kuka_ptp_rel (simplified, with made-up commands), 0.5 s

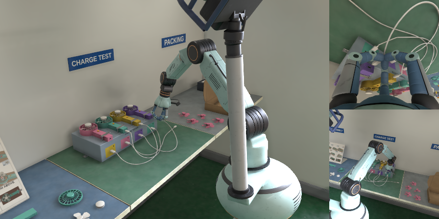R joints 21 37 87 20 46 -138, 547 -167 112, 15 15 -98, -24 96 11, 0, tips 0 -8 134, 7 4 133, -5 4 132. Torso joints 268. Base. Camera -369 1011 796, 55 -74 -38, -80 -59 -1

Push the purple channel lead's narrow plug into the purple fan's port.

PTP_REL {A1 2.68, A2 3.32, A3 -4.99, A4 7.68, A5 7.15, A6 -6.29}
SET_thumb({thumb_x 0.0, thumb_y -3.9, thumb_z 2.0})
SET_index({index_x 3.9, index_y 2.9, index_z 3.9})
SET_middle({middle_x -4.0, middle_y 3.0, middle_z 4.0})
